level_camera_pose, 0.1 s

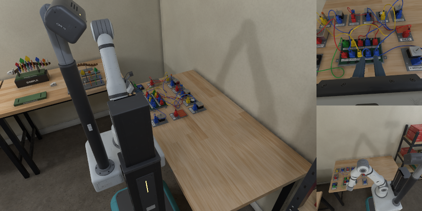R -176 772 1200, 68 68 28, 39 0 -92, 20. Base. Camera 910, -4 60 80, 100 7 0
R456693550568568528539500408020 B500500500

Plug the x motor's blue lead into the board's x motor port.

R458688544568568528539499408020
